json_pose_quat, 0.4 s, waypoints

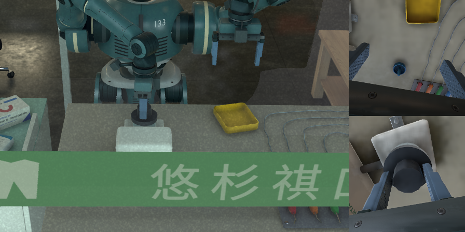R 458 12 110, -1 0 -100, -100 7 1, 49. L 436 268 262, 0 0 -100, 0 100 0, 110. Base. Camera 1871 12 1032, -83 5 -56, 4 100 4
{"right": {"position": [0.458, 0.012, 0.110], "rotation": [0.003, 0.683, -0.730, -0.004], "gripper": 0.049}, "left": {"position": [0.436, 0.268, 0.262], "rotation": [0.000, 0.000, 1.000, 0.000], "gripper": 0.110}, "base": [0.000, 0.000, 0.000]}

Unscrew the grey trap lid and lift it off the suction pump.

{"right": {"rotation": [0.002, 0.682, -0.731, -0.004], "gripper": 0.030}}
